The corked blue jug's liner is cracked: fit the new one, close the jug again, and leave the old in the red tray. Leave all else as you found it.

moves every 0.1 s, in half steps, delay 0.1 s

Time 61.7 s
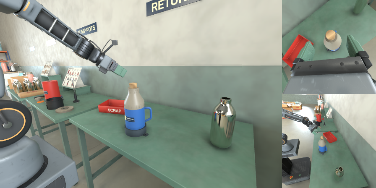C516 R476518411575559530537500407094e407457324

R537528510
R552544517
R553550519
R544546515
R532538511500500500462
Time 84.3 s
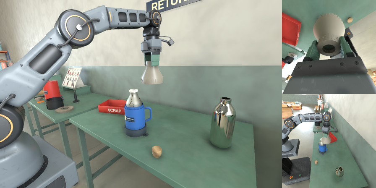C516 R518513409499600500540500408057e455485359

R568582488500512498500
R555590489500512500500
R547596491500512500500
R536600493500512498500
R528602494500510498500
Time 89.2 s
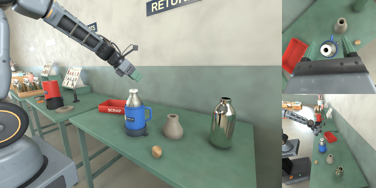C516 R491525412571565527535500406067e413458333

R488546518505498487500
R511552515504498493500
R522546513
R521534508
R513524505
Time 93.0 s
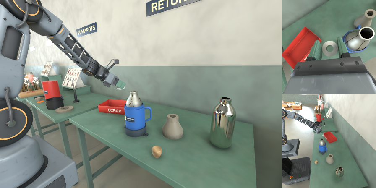C516 R468543440570558541550500414045e415464355

R463594539502484500500
R466598534502484500500
R474600527500486500500
R479602522500486500500
R485604515500486500500
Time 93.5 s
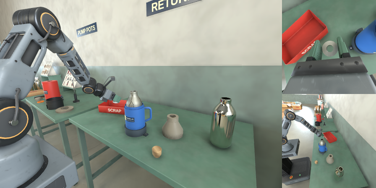C516 R459569450564558550562500421045e417476373

R490602510500488500500
R494588507502492500500
R497572503502494500500
R498552500500496500500
R500538498
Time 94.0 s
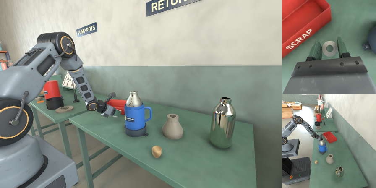C516 R457592452560558555568500427045e419489385

R500526500
R500520500
hold
hold
R500502500500500502511
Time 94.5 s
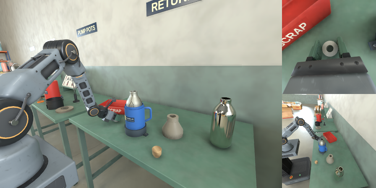C516 R457598452560558556568500427045e420492387

hold
hold
hold
hold
hold
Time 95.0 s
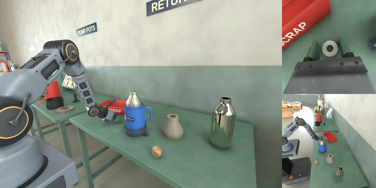C516 R457598452559558555568500427056e420492387

R500494498500500500509
R495474493
R490450488500502500500
R490424479500506500500
R496408471500510498500
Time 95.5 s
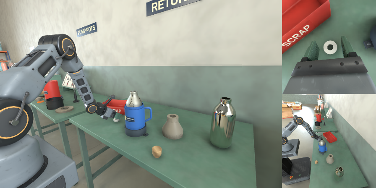C516 R455588449560558554567500426065e418484381

R504402464500512498500
R509402459500512500497
R517404457500514500497
R524406452500516498500
R531412451500516498500
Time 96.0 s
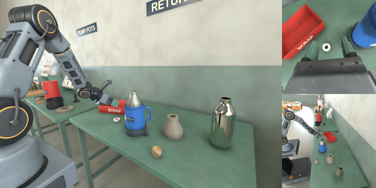C516 R458562438567557548558500418062e414468362

R537414449500516498500
R542416448500516498500
R547420444500518500500
R553426444500516500500
R559432445498514498500
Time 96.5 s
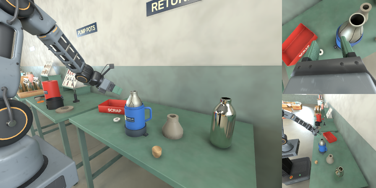C516 R470540424573557538546501411062e413459341

R566448451498514498500
R568470457500512498500
R563502472500508500500
R553526489500506500500
R540542504
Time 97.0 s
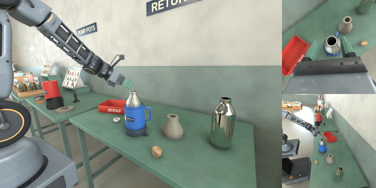C516 R486536415577556531538500407062e415459338

R529544510500502498500
R517534508
R511520504
R506510501
R504506501
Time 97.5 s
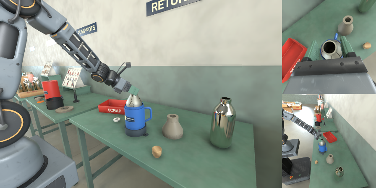C516 R491543416577556530537500407062e420461345

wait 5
R500500500500500500495
hold
hold
hold
hold
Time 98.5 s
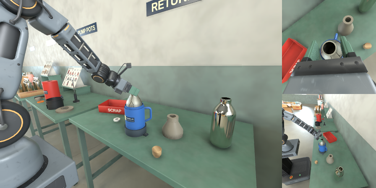C516 R491544416577556530537500407057e420461345

R500500500500500500495
hold
hold
R500500500500500500495
hold
